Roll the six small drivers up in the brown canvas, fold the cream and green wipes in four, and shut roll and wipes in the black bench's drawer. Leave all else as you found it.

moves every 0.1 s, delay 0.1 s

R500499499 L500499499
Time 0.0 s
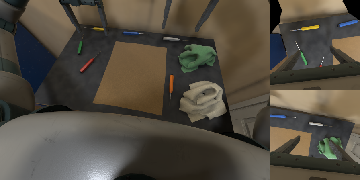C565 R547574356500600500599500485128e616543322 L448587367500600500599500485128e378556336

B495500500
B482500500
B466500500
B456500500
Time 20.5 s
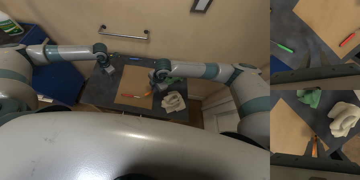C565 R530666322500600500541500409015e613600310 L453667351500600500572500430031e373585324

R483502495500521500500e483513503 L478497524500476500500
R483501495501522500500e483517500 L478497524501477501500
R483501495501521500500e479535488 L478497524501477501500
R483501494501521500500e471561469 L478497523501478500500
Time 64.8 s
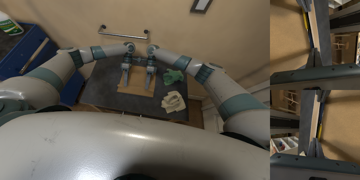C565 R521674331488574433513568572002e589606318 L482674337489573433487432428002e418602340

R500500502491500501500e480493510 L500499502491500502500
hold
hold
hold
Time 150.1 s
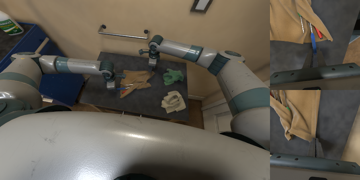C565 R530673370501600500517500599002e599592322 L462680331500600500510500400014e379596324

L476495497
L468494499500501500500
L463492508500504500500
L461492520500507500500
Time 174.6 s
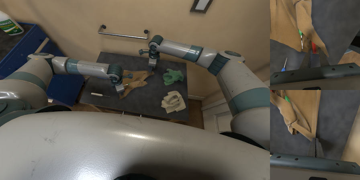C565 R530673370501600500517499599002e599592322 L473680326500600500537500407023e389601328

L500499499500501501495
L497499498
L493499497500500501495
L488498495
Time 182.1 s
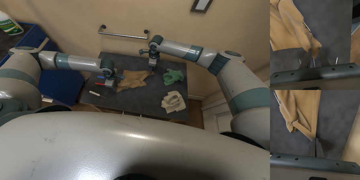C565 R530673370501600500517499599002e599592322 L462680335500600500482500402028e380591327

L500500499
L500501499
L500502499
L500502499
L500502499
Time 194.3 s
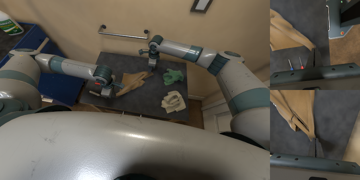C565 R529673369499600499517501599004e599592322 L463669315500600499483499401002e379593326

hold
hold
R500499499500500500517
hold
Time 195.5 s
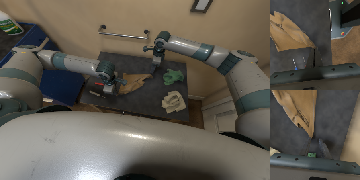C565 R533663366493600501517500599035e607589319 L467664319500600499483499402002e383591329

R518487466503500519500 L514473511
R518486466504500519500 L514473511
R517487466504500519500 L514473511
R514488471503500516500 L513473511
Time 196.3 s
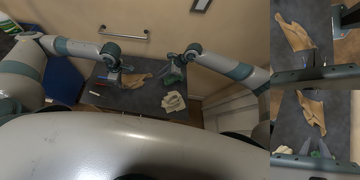C565 R542656348459591508517499598035e638592292 L476646327500600499482499402002e392581340

L512477510
L511478509
L511479509
L511479510
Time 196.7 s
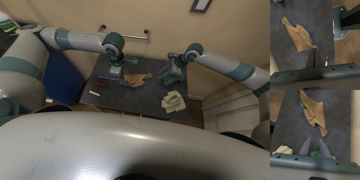C565 R542656348459591508517499598035e638592291 L480639331500600499482499402002e397577343

L511479509
L511479509
L512479509
L512478510
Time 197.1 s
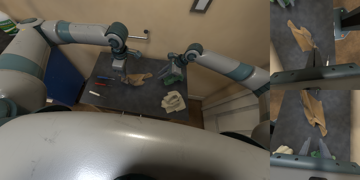C565 R542656348459591508517499598035e638592291 L483633334500600499482499402002e400574345

L511479510
L509482507
L507486505
hold
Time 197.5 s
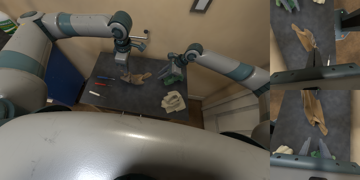C565 R542656348459591508517499598035e638592291 L487626337500600499482499402002e404569348

L501496501
L500498500
hold
hold
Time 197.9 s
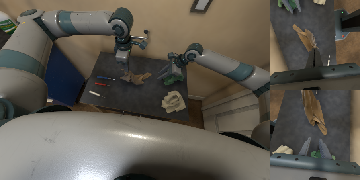C565 R542656348459591508517499598035e638592291 L488625338500600499482499402002e405568348

hold
hold
hold
R499499499
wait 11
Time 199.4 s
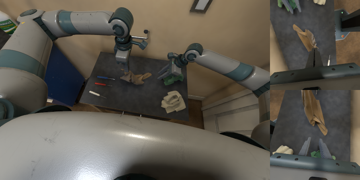C565 R542656348459591508517499598035e638592291 L488625338500600499482499402002e405568348

hold
hold
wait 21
L500496499
L501493499
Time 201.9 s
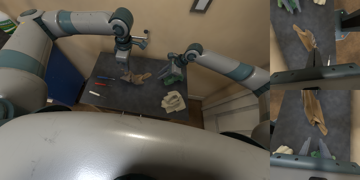C565 R542656348459591508517499598035e638592291 L488625338500600499482499402002e405568348

L503489500
L504487500
L504485500
L504485500
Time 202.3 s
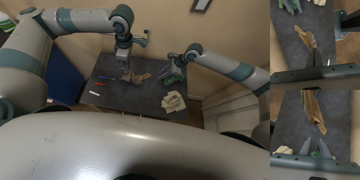C565 R542656348459591508517499598035e638592291 L489622338499600499482499402002e406566349

L504484500
L504484500
L504484501
L504485500e506487503
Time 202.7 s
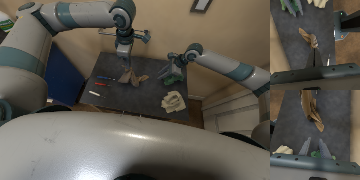C565 R542656348459591508517499598035e638592291 L490617338500600499482499402002e407563350

L504485500e505483503
L504484501e504479503
Re500498501 L504484500e504479504
L504485500e503478502
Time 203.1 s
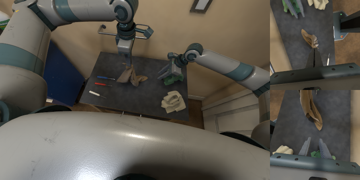C565 R542656348459591508517499598035e638592291 L492611339499600499482499402002e409555352

Re500496501 L503487500e503484501
L502490500
hold
hold
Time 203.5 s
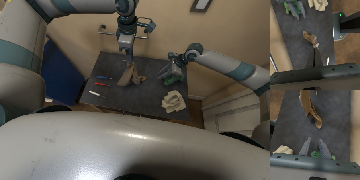C565 R542656348459591508517499598035e638591292 L493608339499600499482499402002e410551352

R499499499
hold
hold
hold
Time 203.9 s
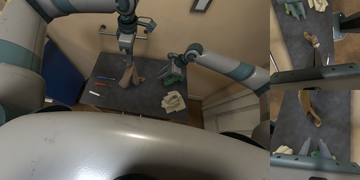C565 R542656348459591508517499598035e638591292 L493608339500600499482499402002e410551352

hold
hold
hold
hold
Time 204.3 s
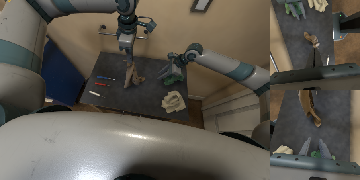C565 R542656348459591508517499598035e638591292 L493608339500600499482499402002e410551352

hold
hold
hold
hold
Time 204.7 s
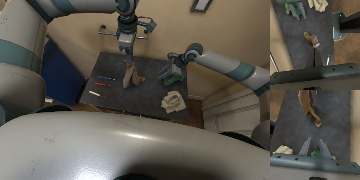C565 R542656348459591508517499598035e638591292 L493608339500600499482499402002e410551352

hold
hold
hold
hold
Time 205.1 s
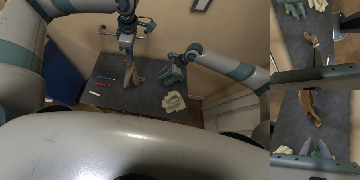C565 R542656348459591508517499598035e638591292 L493608339500600499482499402002e410551352

hold
hold
hold
hold
hold
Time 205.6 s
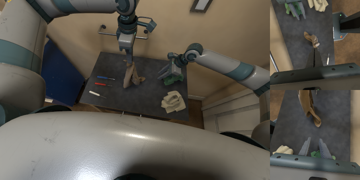C565 R542656348459591508517499598035e638591292 L493608339500600499482499402002e410551352

hold
L505501500
L511504502
L518508504501499500500
L524511506
L524515507
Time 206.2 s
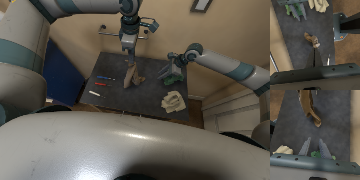C565 R542656348459591508517499598035e638591292 L497610341499600499482499402002e416553353

L521519506
L510524505
L499527504
L490528503
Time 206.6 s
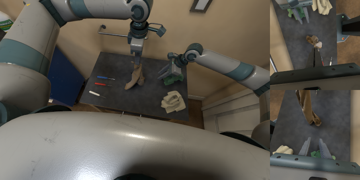C565 R542656348459591508517499598035e638591292 L503617343499600500483500402002e420558354

L486528502
L484529501
L484529501
L483528501
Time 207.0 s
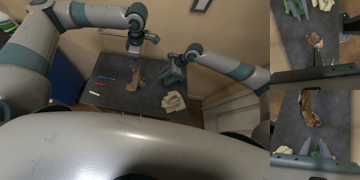C565 R542656348459591508517499598035e638591292 L499627344499600500483500401002e415564352

L482527502
L480526502
L478525502
L478525502
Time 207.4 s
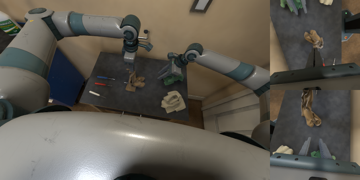C565 R542656348459591508517499598035e638591292 L494635345499600500483500401002e410568350

L477524502
L477524503
L477523503
L477524503
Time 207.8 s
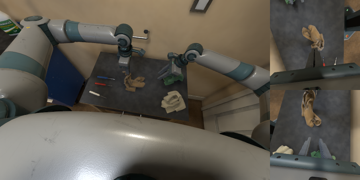C565 R542656348459591508517499598035e638591292 L487644346500600500483500402002e402573346

L477523503
L477523502e480506489
L477523502
L478524501
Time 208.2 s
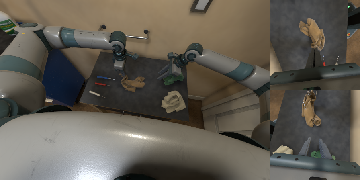C565 R542656348459591508517499598035e638591292 L478653347500600500483500402002e393577341

L478524499
L481523492
L484520485
L491516477
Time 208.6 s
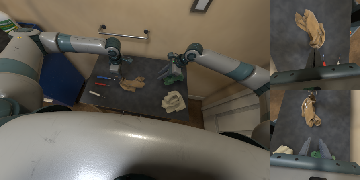C565 R542656348459591508517499598035e638591292 L472660347500600500483500401002e389579338

L497511472
L501508468
L503506466
L505505467
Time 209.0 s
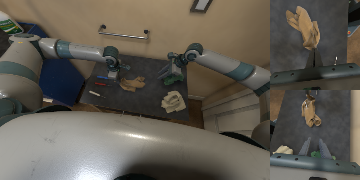C565 R542656348459591508517499598035e638591292 L470665339500600500483500401002e387583336

L506505467
L508505468
L511505468
L514506469
